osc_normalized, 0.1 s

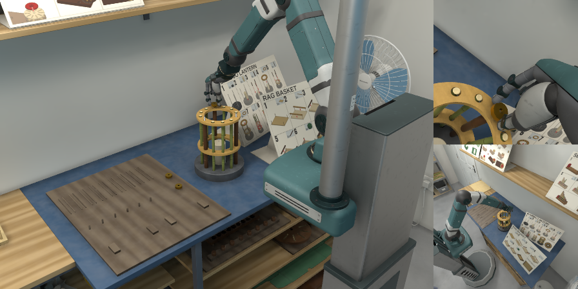R 636 -66 1100, 0 0 -100, 99 -14 0, 2, tips 2 35 125, 27 60 126, 7 44 70. Base. Camera -541 906 1764, 67 -56 -48, -65 -76 -2

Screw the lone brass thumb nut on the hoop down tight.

[0.000, 0.000, 0.000, 0.000, 0.000, 0.000, 1.00, 0.015, -0.006, -0.004, -0.009, 0.003, -0.005, 0.000, 0.000, 0.000, 0.000, 0.000, 0.000]
